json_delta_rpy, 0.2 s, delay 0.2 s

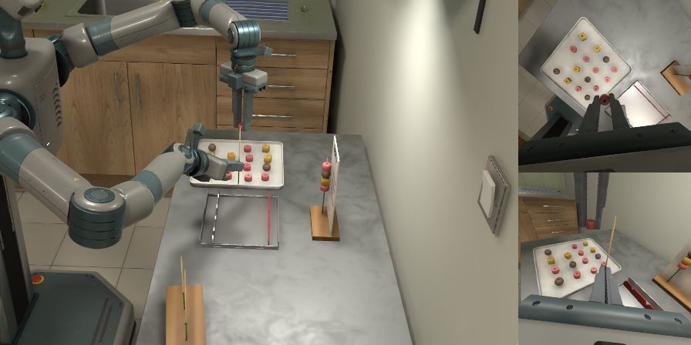R 633 -41 103, 55 71 -44, 79 -62 0, 1. L 640 42 188, -1 0 -100, 80 -60 -1, 21. Base. Camera 695 -1573 1005, 0 86 -51, 100 2 3

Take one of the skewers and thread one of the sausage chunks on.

{"right": {"position": {"x": 0.0, "y": -0.5, "z": -7.8}, "grip": 0.00}, "left": {"position": {"x": 2.5, "y": -15.7, "z": 3.4}, "grip": 0.15}}
